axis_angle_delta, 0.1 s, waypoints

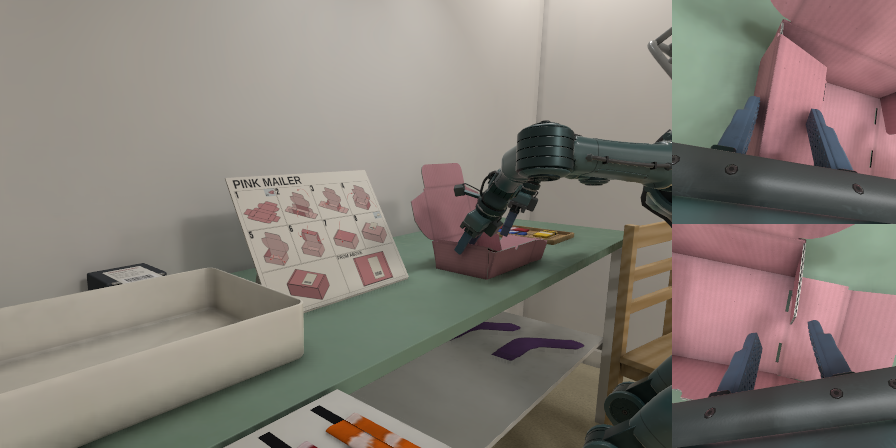R 494 -41 90, 35 3 -94, 30 -95 8, 48. L 518 165 75, 54 -26 -80, -12 -96 23, 49. Base. Camera 0 1288 331, 64 -75 -17, -76 -65 0

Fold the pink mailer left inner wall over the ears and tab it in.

right position: -1.2 0.1 1.2; rotation: -0.19 0.07 0.98 28.9; gripper: 10.2
left position: 0.0 0.1 -0.4; rotation: 0.23 0.97 -0.04 0.6; gripper: 4.8
base: 0.0 0.0 0.0
